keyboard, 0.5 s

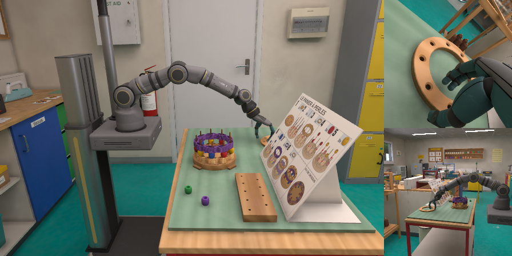R 324 458 1137, 0 100 0, 92 0 -39, 44, tips 12 11 104, 20 67 105, 6 68 105. Base. Camera 495, -1 33 94, 100 3 0

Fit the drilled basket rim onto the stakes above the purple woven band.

> f6 x2 thumb 0 3 0 index 0 -3 0 middle 0 -3 0
